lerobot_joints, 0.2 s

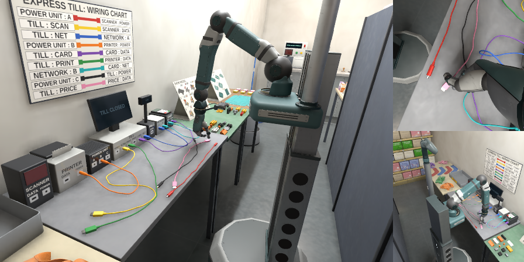R joints 13 51 122 7 -73, 389 -102 838, -29 -53 -80, 39 70 -60, 0, tips 54 53 113, 20 45 119, 5 37 70. Torso joints 752. Base. Camera 107 1126 1343, 24 -90 -36, -96 -28 5
{"j1.pos": 12.6, "j2.pos": 50.8, "j3.pos": 122.3, "j4.pos": 6.8, "j5.pos": -73.3, "grip.pos": 0, "thumb_x.pos": 53.7, "thumb_y.pos": 52.8, "thumb_z.pos": 112.8, "index_x.pos": 20.2, "index_y.pos": 45.2, "index_z.pos": 119.2, "middle_x.pos": 5.5, "middle_y.pos": 36.6, "middle_z.pos": 70.4, "t1.pos": 751.7, "forward.pos": 0.0, "left.pos": 0.0, "turn_left.pos": 0.0}

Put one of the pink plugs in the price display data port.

{"j1.pos": 14.5, "j2.pos": 54.0, "j3.pos": 120.3, "j4.pos": 5.5, "j5.pos": -71.3, "grip.pos": 0, "thumb_x.pos": 53.6, "thumb_y.pos": 52.9, "thumb_z.pos": 112.8, "index_x.pos": 20.4, "index_y.pos": 45.8, "index_z.pos": 120.0, "middle_x.pos": 5.2, "middle_y.pos": 36.7, "middle_z.pos": 70.3, "t1.pos": 751.7, "forward.pos": 0.0, "left.pos": 0.0, "turn_left.pos": 0.0}
